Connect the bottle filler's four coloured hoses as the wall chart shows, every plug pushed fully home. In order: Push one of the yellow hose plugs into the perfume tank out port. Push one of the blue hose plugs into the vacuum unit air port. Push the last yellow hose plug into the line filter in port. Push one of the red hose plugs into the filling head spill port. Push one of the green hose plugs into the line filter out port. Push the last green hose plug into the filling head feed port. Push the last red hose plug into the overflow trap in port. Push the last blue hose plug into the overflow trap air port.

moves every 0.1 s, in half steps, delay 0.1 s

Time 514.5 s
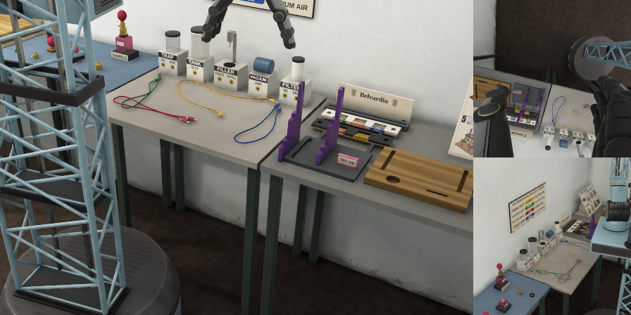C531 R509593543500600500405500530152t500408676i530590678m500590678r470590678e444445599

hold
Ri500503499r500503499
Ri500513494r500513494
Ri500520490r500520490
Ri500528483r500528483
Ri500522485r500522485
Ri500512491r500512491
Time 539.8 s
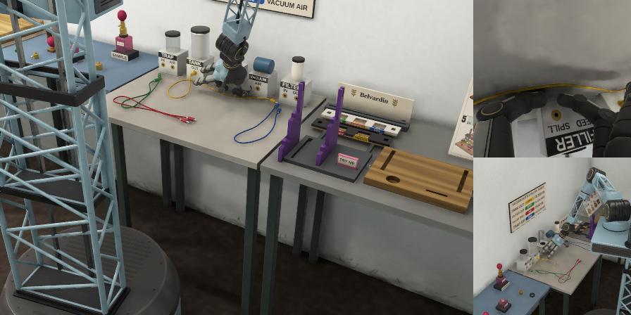C531 R497703711499583556408477532014t500480658i530625657m500518660r470625657e508541623

R478504468500502502500
R468504454500504502500
R458504442500506502500
R448504436502508502500e502500478
R442502436502508502500e504502472
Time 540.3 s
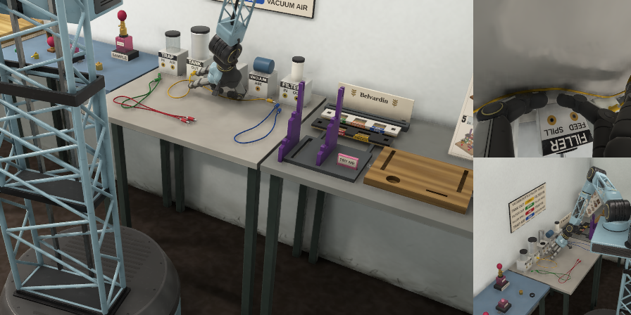C531 R492703703500583556409478534013t500481657i530625657m500518660r470625657e508539622

R436502438500508502500t500499501e504504476
R434504442500508504500e504508482
R432504446500510504500t500499501e502516490
R430504448502508502500e504518490
R428504454502508502500e504526492
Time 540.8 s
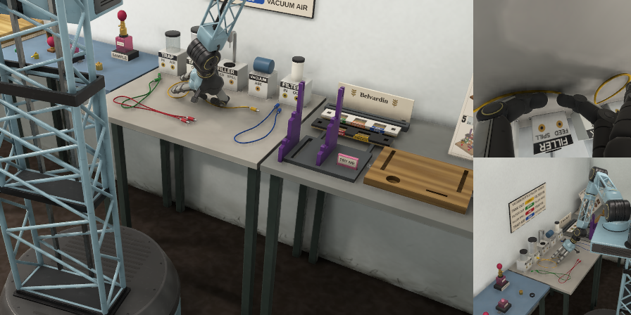C531 R477703688504583556411477540014t500480658i530625657m500518660r470625657e509539619

R432504460500506504500e504526490
R440504468500506504500
R456504476t500499501
R470504484
R482504492
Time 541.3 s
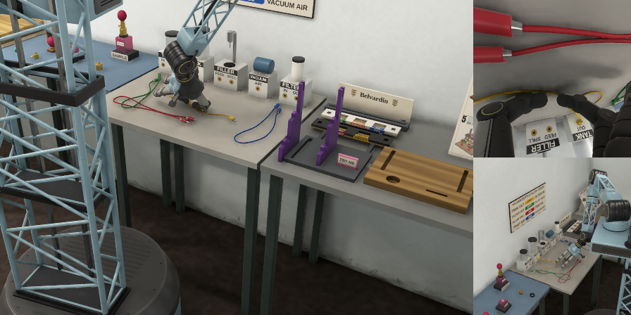C531 R463703679506583556413477544014t500480658i530625657m500518660r470625657e509544619

hold
hold
hold
R498490500t500496501m500503500
R498478500t500495501
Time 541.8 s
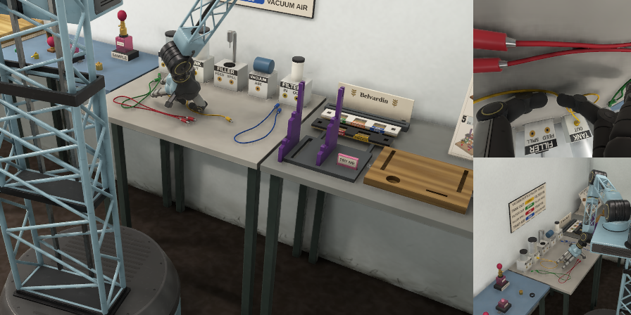C531 R461703678506583556413477544014t500480658i530625657m500518660r470625657e509545620

R500462502t500496501
R504456500500500500500t500499500e496452488
R522452498500500496500
R544456494502498492500t500501499
R570462490510498486500
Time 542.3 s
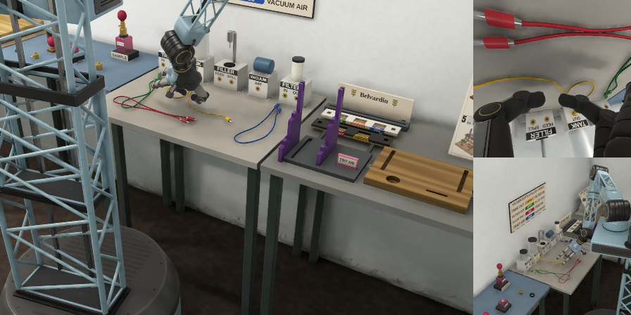C531 R463693678507582556413477544020t500477658i530625657m500521660r470625657e508535618

R590470486518500482500e500488412
R600478484520502480500e502502398
R602482484518500482500e498504406
R602486486512498486500e494494426
R604490486504498490500e492482444
